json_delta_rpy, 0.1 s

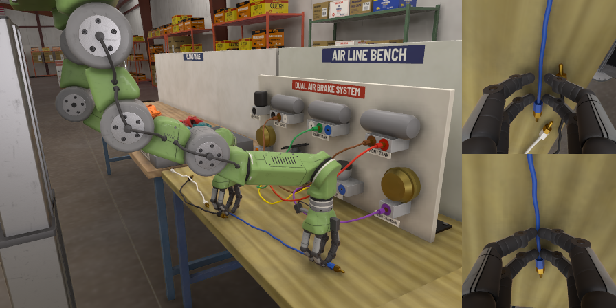R 550 -282 812, 0 -1 -100, 98 20 0, 0, tips 19 -10 144, 18 6 143, -18 8 143, -18 -8 143. L 467 124 815, 0 1 -100, -97 -25 0, 12, tips 18 14 146, 18 -14 146, -18 -14 147, -18 13 146. Base. Camera -11 -926 1360, 42 86 -28, 89 -44 -4

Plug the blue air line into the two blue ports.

{"left": {"grip": 0.04, "thumb": {"thumb_x": 0.0, "thumb_y": -0.9, "thumb_z": 0.0}, "index": {"index_x": 0.0, "index_y": 1.3, "index_z": 0.0}, "middle": {"middle_x": 0.0, "middle_y": 1.6, "middle_z": 0.0}, "ring": {"ring_x": 0.0, "ring_y": -2.0, "ring_z": 0.0}}}
